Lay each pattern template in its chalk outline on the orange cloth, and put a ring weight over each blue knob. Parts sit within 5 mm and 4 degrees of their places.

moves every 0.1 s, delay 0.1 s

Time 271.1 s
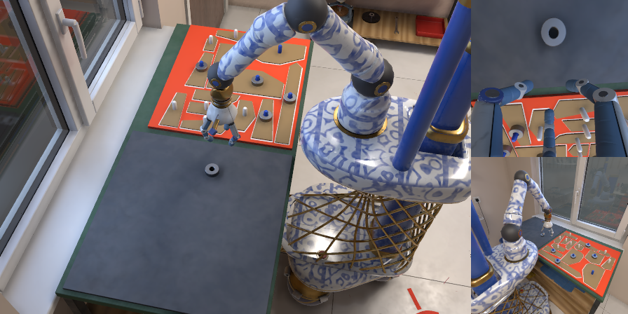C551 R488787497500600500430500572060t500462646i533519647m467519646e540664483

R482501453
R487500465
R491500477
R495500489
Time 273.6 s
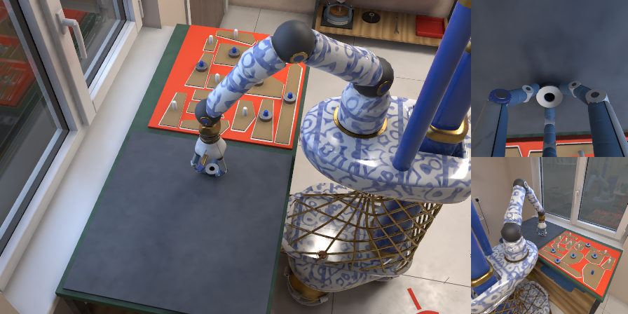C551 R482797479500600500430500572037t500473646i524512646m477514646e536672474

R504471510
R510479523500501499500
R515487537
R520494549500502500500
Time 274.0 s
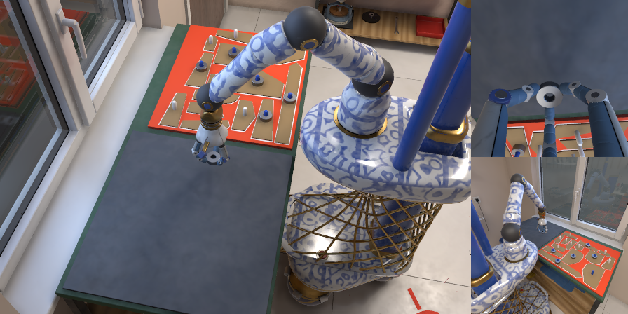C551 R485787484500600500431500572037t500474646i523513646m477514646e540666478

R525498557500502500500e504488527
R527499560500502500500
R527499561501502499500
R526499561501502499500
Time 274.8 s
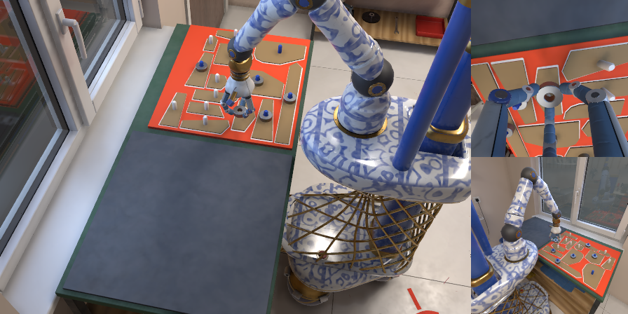C551 R507786537500600499435500576037t500474646i523513646m477514646e544658509

R526500560501503500500
R526500560
R527499561500502499500
R526499562500502499500e502510533
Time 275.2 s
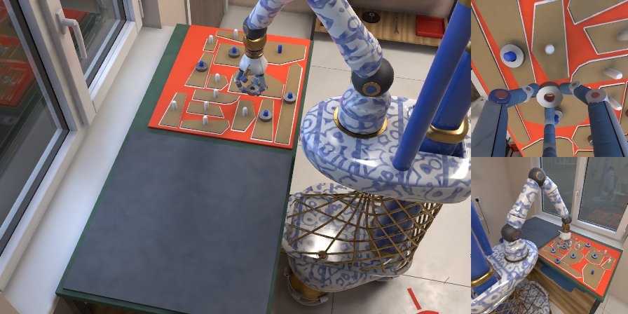C551 R518786562500600499437500578037t500474646i523513646m477514646e546660524

R526500561501502500500e502512533
R526500561501502500500e504513534
R526499561501502500500e506515535
R526500560501502500500e507517535
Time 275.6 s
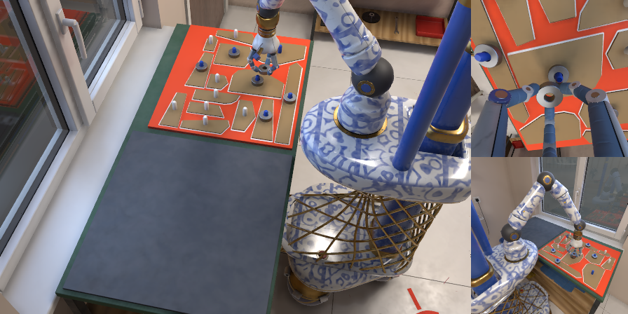C551 R529786588500600499440501580037t500474646i523513646m477514646e547666539

R526500560501502500500i479491491m518488491e508519536
R523500555500502500500e508519533
R521500549501502501500e508519530
R516500536e507514521
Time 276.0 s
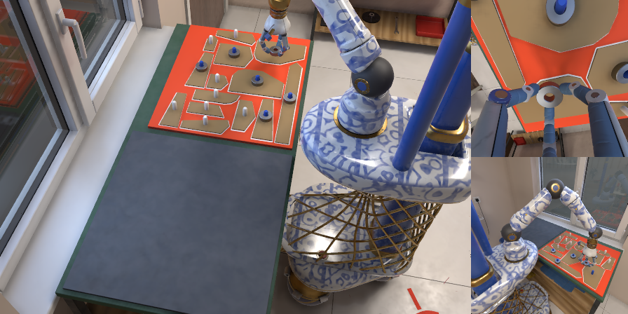C551 R539786610500600499442501581037t500474646i523513646m476513646e550672550

R510499523501501500500e505510514
R504499511
R501499504
hold
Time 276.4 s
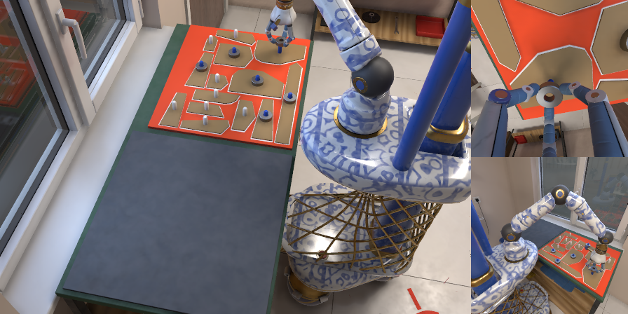C551 R544786622500600499443501582037t500474646i523513646m476513646e552677557

hold
R499502500501500501500
R499505500501500502500
R499507500
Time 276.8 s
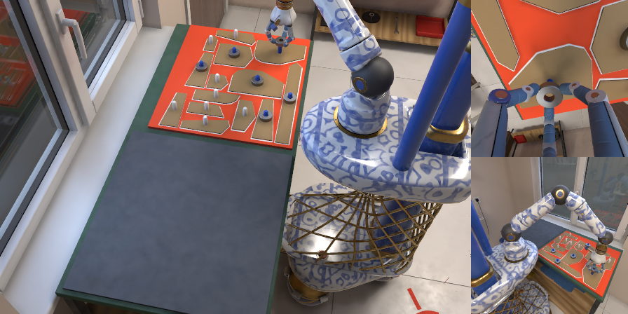C551 R543787622499600501443499582037t500474646i523513646m476513646e553677557

R500508500i481490491m520489490
R500511500
R501515500
R501516500
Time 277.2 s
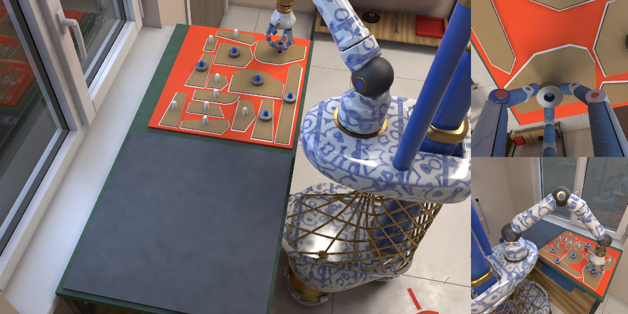C551 R543792622498600501443499582037t500474646i523513646m477513646e552679559

R500515499
R500510500
R500505500
R500502500
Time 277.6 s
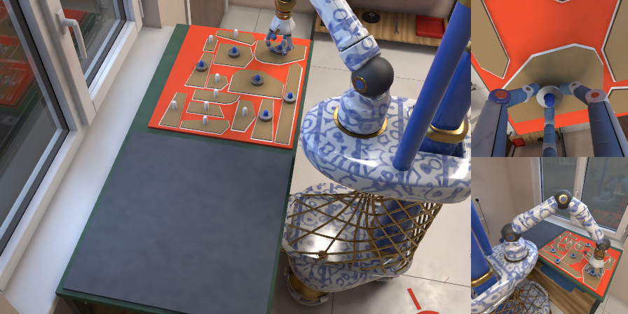C551 R543797622498600501443499582037t500474646i523513646m477513646e552682561

hold
hold
R500501500t500507497i490495496m510494496
R500502500t500500501i499500500m501500500
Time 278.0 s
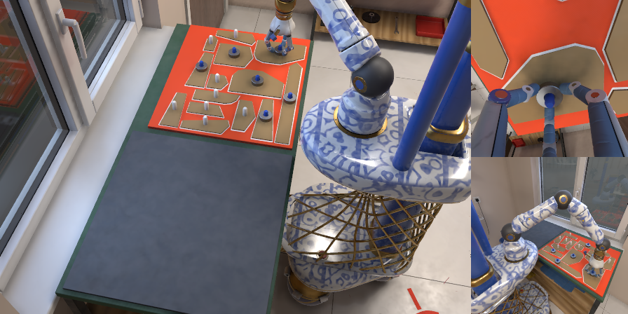C551 R543797622498600501443499582037t500473646i523513646m476513646e552682561

Rt500499500i501500500m499500500
Rt500499500i501501500m499501500
Rt500498500i501501500m498501500
R500498500t500497500i502501500m498501500
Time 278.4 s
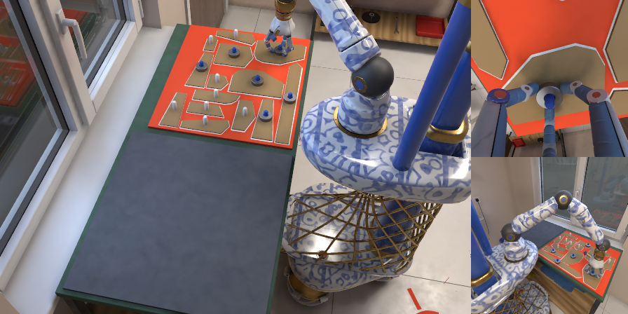C551 R543798622498600501443499582042t500471646i525514646m475515646e552682561

R500492500t500491500i508505500m492505500
R500485500t500486500i512507500m488507500
R500478499t500483500i515509500m485509500
R500472499t500482500i516509500m484509500
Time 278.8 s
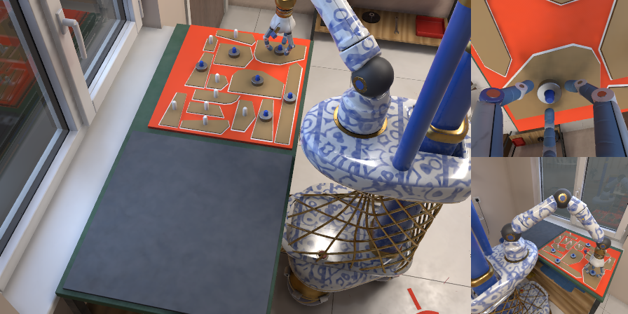C551 R543792622498600501443498582068t500457646i536520647m464521646e552679559

R498466494t500482500i516510500m484509500
R495461488t500482500i516510500m484509500
R490459477t500483500i516510500m484509500
R487458468t500482500i516509500m484509500
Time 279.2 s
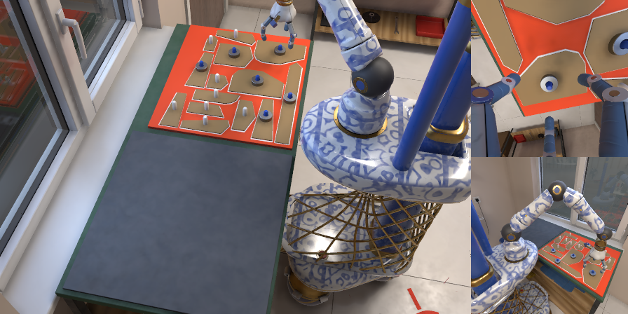C551 R541777617498600501443498582114t500434647i556532647m444532647e554669550

R485459461t500483500i515509500m485509500
R484462459t500490500
R485470463t500496500
R488480471t500499500i501500500
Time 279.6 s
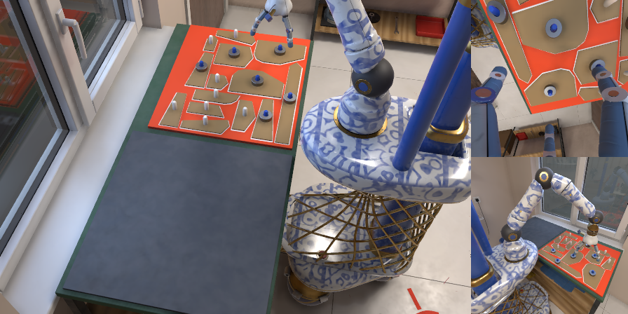C551 R536762602498600501443498582142t500418647i571541647m429541647e557659538

R493489484
R498496495
hold
hold
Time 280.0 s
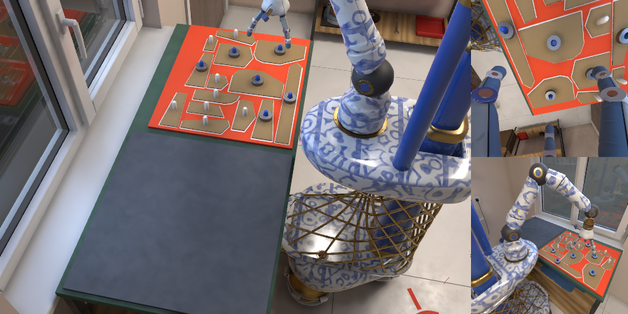C551 R533759596498600501443498582142t500418647i571541647m429541647e559655531

hold
hold
hold
hold
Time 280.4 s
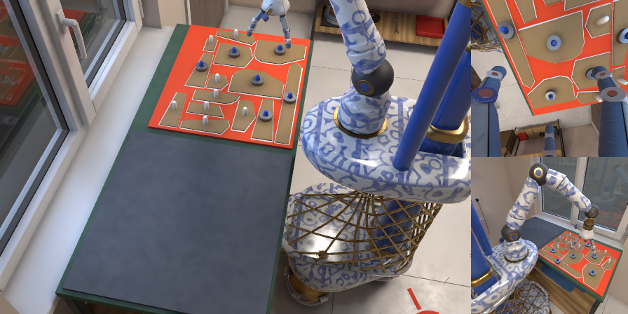C551 R533759596498600501443499582142t500418647i571541647m429541647e559655531

hold
hold
hold
hold
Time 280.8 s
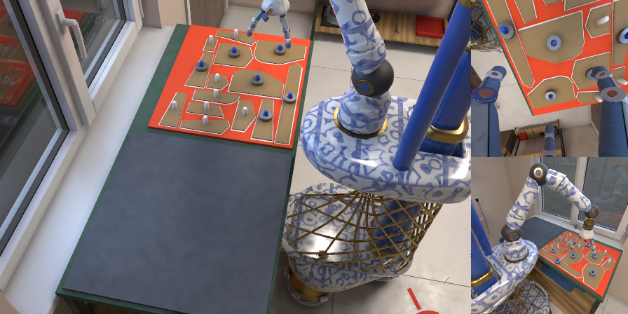C551 R533759596498600501443499582142t500418647i571541647m429541647e559655531

done
